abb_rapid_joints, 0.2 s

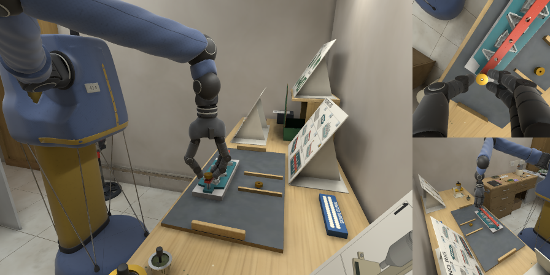R joints 115 40 -122 102 -71 16 116, 779 -275 101, -1 1 -100, 83 55 0, 24, tips 0 -25 177, 15 22 178, -15 22 178. Torso joints 599. Base. Camera 994 -902 428, -31 90 -31, 95 32 -2
MoveAbsJ [115.4,40.0,-121.6,102.2,-71.5,15.9,116.0], vmax, fine, tool0;
g_MoveTo 24.3;
Set_thumb [0.0,-24.8,177.0];
Set_index [15.2,22.2,177.5];
Set_middle [-15.2,21.8,177.6];
Set_torso [598.7];
Set_base [0.0,0.0,0.0];

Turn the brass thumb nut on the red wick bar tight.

MoveAbsJ [116.5,39.1,-123.9,102.0,-69.9,16.8,93.7], vmax, fine, tool0;
g_MoveTo 25.5;
Set_thumb [0.0,-24.7,176.9];
Set_index [15.2,22.4,177.5];
Set_middle [-15.2,23.3,177.6];
Set_torso [600.2];
Set_base [-0.1,-0.1,0.0];
